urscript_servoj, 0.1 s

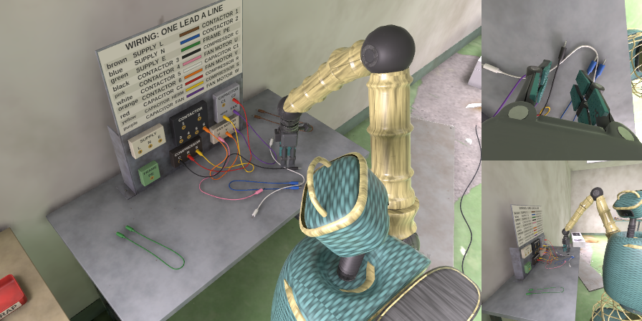R joints 160 8 -7 124 -10 -37 125, 582 -323 76, -2 -2 -100, -81 59 1, 48. Torso joints 458. Base. Camera -189 483 1193, 55 -42 -72, -61 -79 0
servoj([2.7936, 0.1353, -0.1303, 2.1631, -0.1717, -0.6413, 2.1736])
rq_move(146)
set_torso([0.458])
set_base([0.000, 0.000, 0.0000])

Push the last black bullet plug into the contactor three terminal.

servoj([2.7925, 0.1354, -0.1486, 2.1664, -0.1645, -0.6371, 2.2064])
set_base([0.000, 0.000, -0.0002])
